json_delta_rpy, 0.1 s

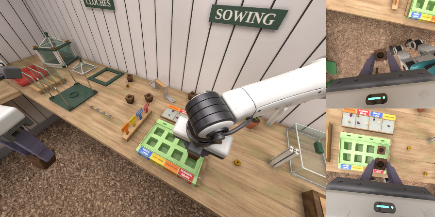R 352 -111 153, 24 -14 -96, -50 -87 0, 43. L 301 330 233, 0 0 -100, -19 -98 0, 43. Base. Head 0 46. Camera 151 0 560, 69 0 -72, 0 -100 0

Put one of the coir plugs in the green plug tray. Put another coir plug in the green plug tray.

{"right": {"position": {"x": 0.3, "y": -0.1, "z": -10.9}, "grip": 0.30}, "left": {"grip": 0.30}}
